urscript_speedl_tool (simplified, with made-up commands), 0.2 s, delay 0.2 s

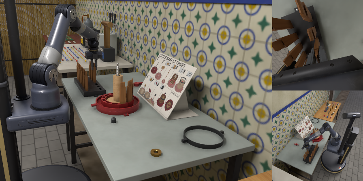R -284 452 1746, 0 100 0, 92 0 39, 13. Base. Camera 587, 1 33 94, 100 -3 0

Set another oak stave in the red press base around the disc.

speedl(in_tool([-0.145, 0.041, -0.047, 0.00, 0.00, 0.00]), a=5)
rq_move(239)
set_base([0.000, 0.000, 0.00])
